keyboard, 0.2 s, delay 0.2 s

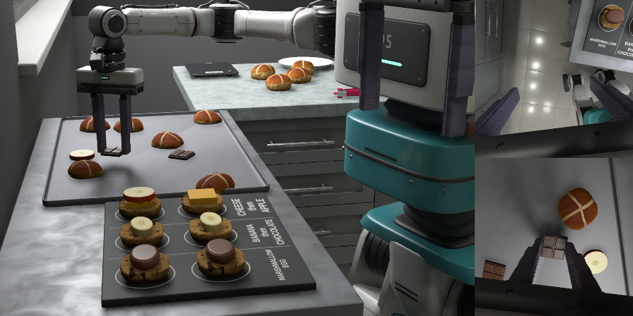R -260 422 1408, 0 100 0, -97 0 25, 43. L 194 193 780, 0 100 0, -48 0 88, 128. Base. Camera 465, 0 30 95, 100 0 0

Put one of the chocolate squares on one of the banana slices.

R> d3 r3 s9 x1
